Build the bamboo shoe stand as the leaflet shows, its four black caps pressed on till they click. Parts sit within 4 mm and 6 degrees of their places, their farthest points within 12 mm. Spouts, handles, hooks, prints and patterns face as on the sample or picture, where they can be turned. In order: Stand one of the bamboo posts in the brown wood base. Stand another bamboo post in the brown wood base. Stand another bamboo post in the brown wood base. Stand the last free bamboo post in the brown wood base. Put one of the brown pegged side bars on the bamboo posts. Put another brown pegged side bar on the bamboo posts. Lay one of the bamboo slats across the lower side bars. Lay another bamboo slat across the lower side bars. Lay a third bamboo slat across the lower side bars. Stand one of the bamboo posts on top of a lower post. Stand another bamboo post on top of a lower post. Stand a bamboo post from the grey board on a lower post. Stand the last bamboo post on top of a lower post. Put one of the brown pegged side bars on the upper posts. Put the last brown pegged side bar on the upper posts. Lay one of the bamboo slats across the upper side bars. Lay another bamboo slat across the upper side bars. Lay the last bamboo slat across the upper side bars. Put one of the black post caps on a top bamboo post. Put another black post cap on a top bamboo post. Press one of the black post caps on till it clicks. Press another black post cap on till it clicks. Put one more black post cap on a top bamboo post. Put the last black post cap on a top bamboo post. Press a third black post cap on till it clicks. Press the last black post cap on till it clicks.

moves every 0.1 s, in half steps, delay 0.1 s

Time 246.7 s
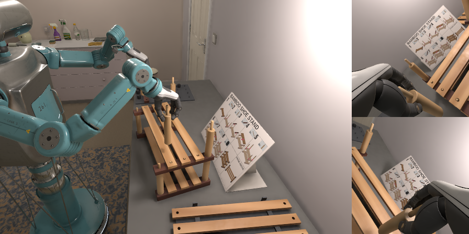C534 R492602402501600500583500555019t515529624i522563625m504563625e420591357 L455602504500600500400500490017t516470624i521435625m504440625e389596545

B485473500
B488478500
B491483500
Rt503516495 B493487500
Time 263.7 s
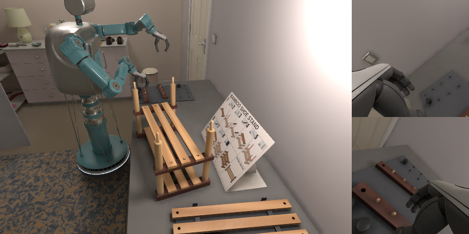C534 R437668611500600501598500517043t515518624i521576625m504575626e404638535 L477606626500600500403500475043t515482624i521424625m504424625e415579680

R508510506500498500500 L496606505500498500500
R508512506 L496606505
R510512507 L496604505
R510512507 L496604505
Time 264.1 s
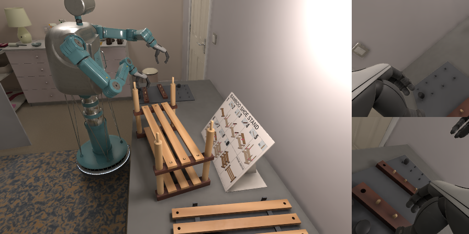C534 R439670612500600500598500518043t515518624i521576625m504575626e404638536 L476629627500600500403500474043t515482624i521424625m504424625e413592683

R508512506 L496604505
R506510505500498500500 L496604505
R506510505 L496604505
R506508505 L496602505e482542494
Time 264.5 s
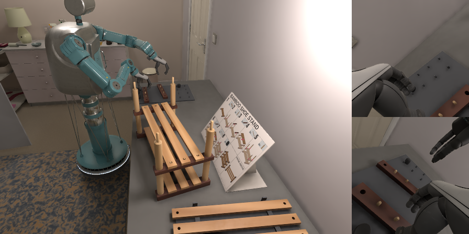C534 R441673613500600500598500519043t515518624i521576625m504575626e404638537 L475654629499600500403500474043t515482624i521424625m504424625e409607683

R505508504 L496596505e484536491
R503506502 L498576503498498499500e487530491
R503506502498500499500 L498554503
L499526502
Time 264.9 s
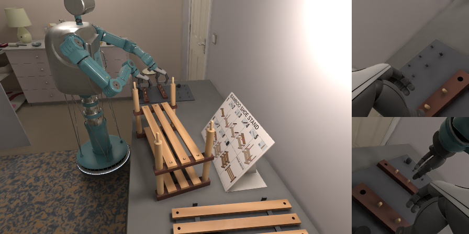C534 R442674614500600500598500519043t515518624i521576625m504575626e403638538 L474672629500600500404500473043t515482624i521424625m504424625e406613681

hold
hold
L500500500
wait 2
R500516500 L500516500
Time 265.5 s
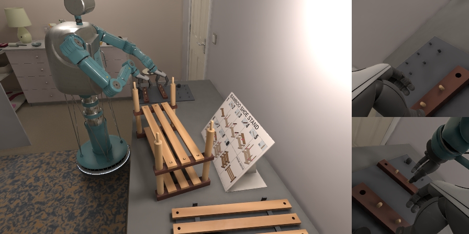C534 R442674614500600500598500519043t515518624i521576625m504575626e403638538 L474675630500600500404500473043t515482624i521424625m504424625e406614681

R498532499502498501500 L501532498503500500500
R498542499 L501542498
R501540498500500500500 L501540498500500500500
R500534500 L499534502
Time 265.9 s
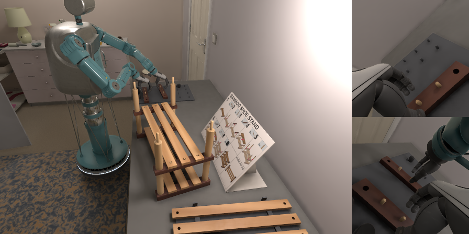C534 R442681614500600500598500520043t515518624i521576625m504575626e401639537 L475681629500600501404500473043t515482624i521424625m504424625e405617678

R500526500 L500524500
R500514500 L500514500
hold
hold
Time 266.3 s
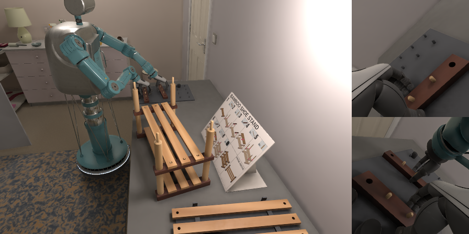C534 R442686614500600500598500520043t515518624i521576625m504575626e400640538 L474686630500600500404500473043t515482624i521424625m504424625e404618677

hold
hold
hold
L500498497
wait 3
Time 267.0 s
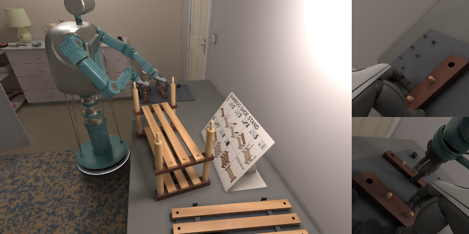C534 R442686614500600500598500520043t515518624i521576625m504575626e400640538 L474686629500600500404500473043t515482624i521424625m504424625e404618677

Rt500505500i500495500m500494499 Lt500496501i500505500m500505500
hold
Ri500495500 Lt500496500i500505500m500505500
Rt500500501i500495500m500498500 Lt500495500i500505500m500505500
Rt500499500i500495500m500501500 Lt499500500i500505500m500501500
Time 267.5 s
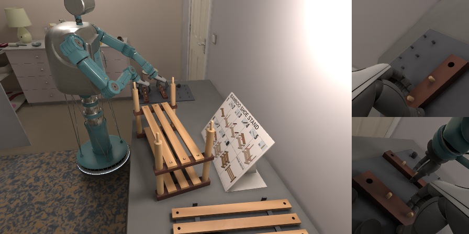C534 R442686614500600500598500520035t515521624i521572625m504571625e400640538 L474686629500600500404500473036t515479625i521428625m504428625e404618677

Rt500503500i500499500m500499500 Lt500497499i500502499m501501499
Rt501511498i500496499m501498499 Lt500489498i500504499m501502499
Rt502518496i500493498m501495499 Lt501482496i500508498m500505498
Rt501518496i500490498 Lt501482496i499510498
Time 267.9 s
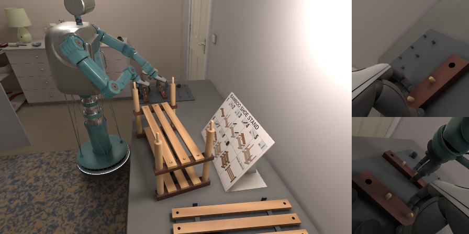C534 R442686614500600500598500520034t515521625i521570626m504571625e400640538 L474686629500600500404500473034t515479624i521430625m504429625e404618677

Rt501517496i499489497m500493498 Li499511497m500507498
Ri499488497
Lt502483496
hold
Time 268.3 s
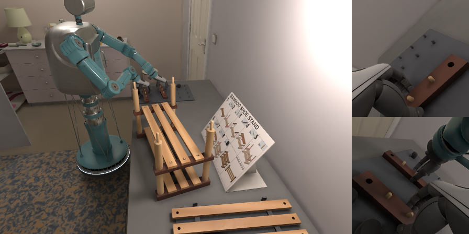C534 R442686614500600500598500520032t515523624i521570625m504570625e400640538 L474686629500600500404500473032t515477624i521430625m504430625e404619677

hold
L500488500
L500464500
L499436502e512470524
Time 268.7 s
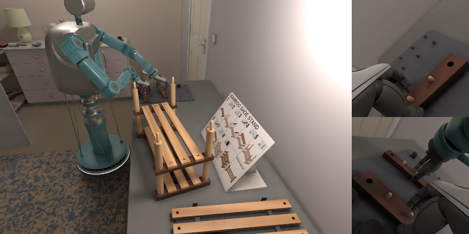C534 R442686614500600500598500520032t515523624i521569625m504570625e400640538 L474684629500600500404500473032t516477624i521430625m504430625e404618677

L496412502
L493410507500506500500
L485424511500518500500
L478436516500526500500
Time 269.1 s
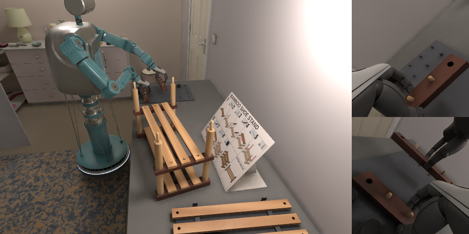C534 R442686614500600500598500520032t515523624i521569625m504570625e400640538 L473667630501600500403501476032t516477624i521430625m504430625e406612683

L473440520502532501500
L469440522500536503500e483460564
L465438524499538502500e480458565
L464438526499538502500e474460563
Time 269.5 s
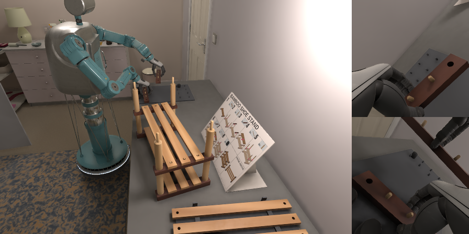C534 R442686614500600500598500520032t515523624i521569625m504570625e400640538 L467653635500600501400500501032t516477624i521430625m504430625e404605696

L467438525500538500500e473462557
L467438525500538500500
L465440524499536502500
L467438525499536502500
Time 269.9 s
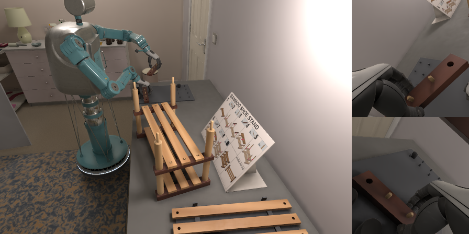C534 R442686614500600500598500520032t515523624i521569625m504570625e400641538 L459640640501600500404501529032t516477624i521430625m504430625e398596708

L467438525500538500500
R500486500 L467438525502538501500
R500464500e516488499 L467438525500536503500
R501436498 L467438525499536502500
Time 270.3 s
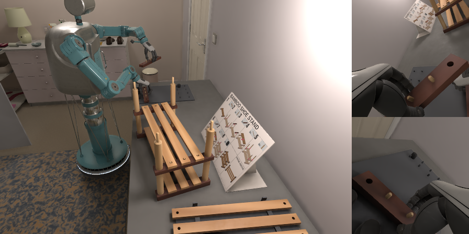C534 R442684614500600500598500520032t515523624i521569625m504570625e400640538 L452627645501600501416500554032t516477624i521430625m504430625e391589717

R502412494 L467438525500538500500
R505408489500494500500 L467438525500538500500
R508426481500484500500 L467438525500536500500
R513442472499474502500 L467438525502536501500
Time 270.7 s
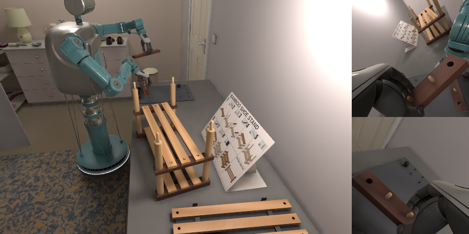C534 R443666613500600500597500523032t515523624i521569625m504570625e405636537 L445614651501600500434501575032t516477624i521430625m504430625e385583723

R517446463499466502500e527464443 L465438524502538501500
R518444459500462500500e525460434 L466440523500538503500
R520444455500462500500e521460436 L468440524499536502500
R520444455500462500500e517458439 L472450522500530500500
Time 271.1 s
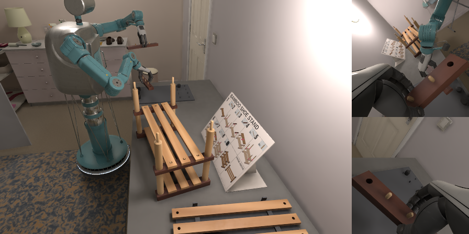C534 R446655605500600500588500547032t515523624i521569625m504570625e411629526 L437601656501600500457500590032t516477624i521430625m504430625e382579725

R520442455500462500500 L480462518502524501500
R520444455502464501500 L487476511502514501500
R520444455502464501500
R520444455500462500500
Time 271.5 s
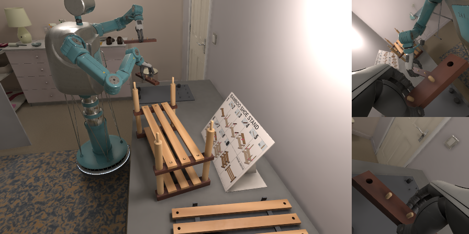C534 R451643595500600500572500569032t515523624i521569625m504570625e414620513 L433593659501600500470500596032t516477624i521430625m504430625e381577725

R520442455500462500500 L500500500499500502500
R520444455499462502500 Lt500483496i500510498
R520444455499462502500
R519444457500462500500
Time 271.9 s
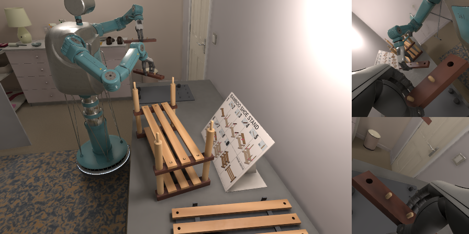C534 R455630585500600500550500587032t515523624i521569625m504570625e415611505 L433593659500600500471500596032t516477624i521430625m504430625e381577725

R519444457500462500500
R520444455500462500500
R520444455500462500500
R520442455500464500500
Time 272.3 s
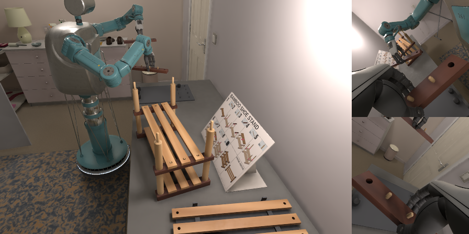C534 R460617574500600500520500598032t515523624i521569625m504570625e417602502 L433593659500600500471500596032t515477624i521430625m504430625e381577725

R519442457499464502500
R519444457499462502500
R520444455498462499500
R520444455498462499500t502517496m500494499
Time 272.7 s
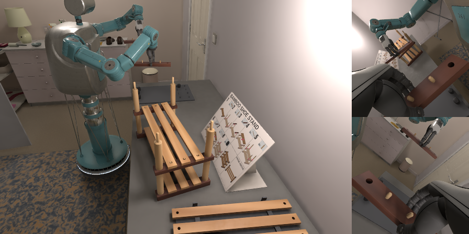C534 R463606566499600500496500600032t515523624i521569625m504570625e420596504 L433593659500600500470500596032t515477624i521430625m504430625e381577725

R518446459500464500500e518444516
R516454465500468500500e513438509
R511464471498476499500e508448506
R508478481498486499500e504466505
